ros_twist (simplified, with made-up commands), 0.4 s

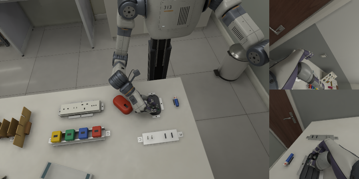R 481 -156 29, 0 75 -66, 100 0 0, 10, tips 15 29 125, 15 63 126, 7 45 64, -10 42 58, -22 41 52. L 606 149 481, 15 -99 2, -91 -13 39, 96, tips 15 12 123, 21 -106 124, 4 -106 125, -13 -107 122, -28 -104 102. Camera 848 -258 768, -55 2 -84, 11 99 -5

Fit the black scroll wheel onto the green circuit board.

right_twist: {linear: {x: 0.000, y: 0.000, z: 0.000}, angular: {x: 0.00, y: 0.00, z: 0.00}}
right_gripper: {position: 0.012}
right_thumb: {thumb_x: -0.002, thumb_y: -0.026, thumb_z: 0.005}
right_index: {index_x: -0.002, index_y: 0.027, index_z: 0.006}
right_middle: {middle_x: 0.000, middle_y: 0.000, middle_z: 0.000}
right_ring: {ring_x: 0.000, ring_y: 0.000, ring_z: 0.000}
right_little: {little_x: 0.000, little_y: 0.000, little_z: 0.000}
left_twist: {linear: {x: 0.000, y: 0.000, z: 0.000}, angular: {x: 0.00, y: 0.00, z: 0.00}}
left_gripper: {position: 0.096}
left_thumb: {thumb_x: 0.000, thumb_y: 0.000, thumb_z: 0.000}
left_index: {index_x: 0.000, index_y: 0.000, index_z: 0.000}
left_middle: {middle_x: 0.000, middle_y: 0.000, middle_z: 0.000}
left_ring: {ring_x: 0.000, ring_y: 0.000, ring_z: 0.000}
left_little: {little_x: 0.000, little_y: 0.000, little_z: 0.000}
